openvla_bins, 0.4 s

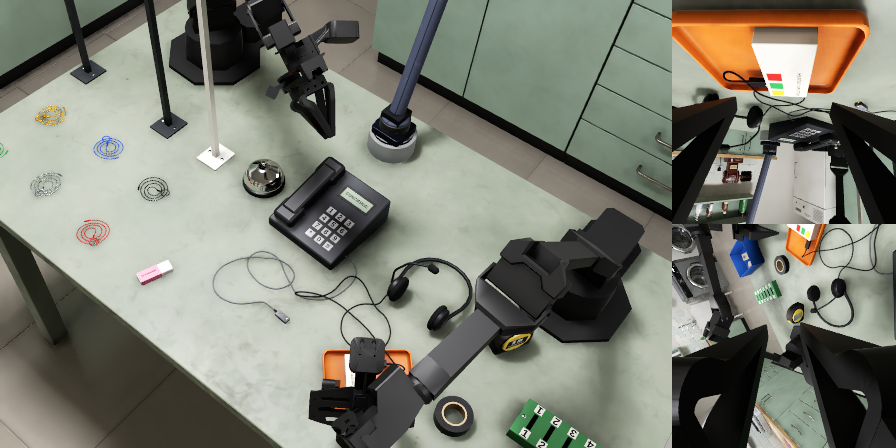R -11 -143 1117, 45 87 17, -30 -3 95, 23. L 40 249 1137, 3 -15 99, -100 -7 2, 66. Camera 1125, 6 -61 -79

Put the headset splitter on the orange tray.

128 128 128 128 128 128 88 130 118 93 127 129 129 255
